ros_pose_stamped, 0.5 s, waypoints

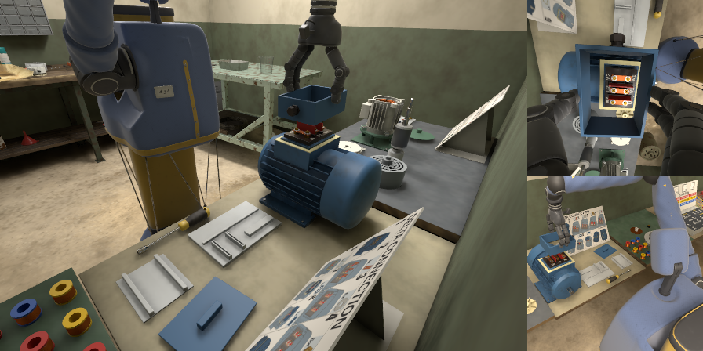R 693 154 376, 1 -1 -100, -99 -12 -1, 111, tips 0 -68 177, 15 65 178, -15 65 178. Camera 1155 -418 534, -65 57 -51, 65 76 2
pose: {position: {x: 0.6935, y: 0.1545, z: 0.3761}, orientation: {x: 0.749, y: -0.663, z: 0.005, w: 0.001}}
gripper: {position: 0.1107}
thumb: {thumb_x: 0.0000, thumb_y: -0.0681, thumb_z: 0.1767}
index: {index_x: 0.0152, index_y: 0.0651, index_z: 0.1781}
middle: {middle_x: -0.0152, middle_y: 0.0651, middle_z: 0.1782}

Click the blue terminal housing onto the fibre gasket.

pose: {position: {x: 0.6748, y: 0.1799, z: 0.3455}, orientation: {x: 0.746, y: -0.666, z: 0.000, w: 0.001}}
gripper: {position: 0.0959}
thumb: {thumb_x: 0.0000, thumb_y: -0.0182, thumb_z: 0.1699}
index: {index_x: 0.0152, index_y: 0.0256, index_z: 0.1747}
middle: {middle_x: -0.0152, middle_y: 0.0256, middle_z: 0.1744}
